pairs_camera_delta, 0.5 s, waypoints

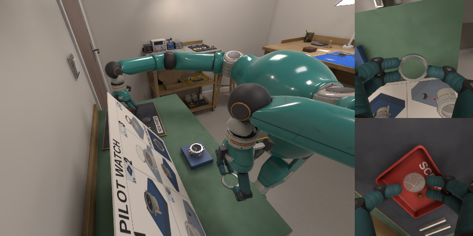R -259 -13 836, 5 82 57, 97 10 -23, 35, tips 0 -27 129, 12 26 131, -12 26 131. L 138 166 425, 5 82 57, 16 56 -81, 39, tips 0 29 130, 12 -28 130, -12 -28 131. Base. Camera 479, -5 -82 -57

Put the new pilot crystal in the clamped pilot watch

R: position x=+0 y=-5 z=-3 grip=+5 thumb thumb_x=+0 thumb_y=-2 thumb_z=+0 index index_x=+0 index_y=+2 index_z=+0 middle middle_x=+0 middle_y=+2 middle_z=+0 | L: position x=+0 y=-1 z=+0 rotation rx=+0.0 ry=+0.1 rz=+0.2 grip=-14 thumb thumb_x=+0 thumb_y=-7 thumb_z=-2 index index_x=+0 index_y=+6 index_z=-2 middle middle_x=+0 middle_y=+6 middle_z=-2 | base forward=+0 left=-1 turn_left=+0.0
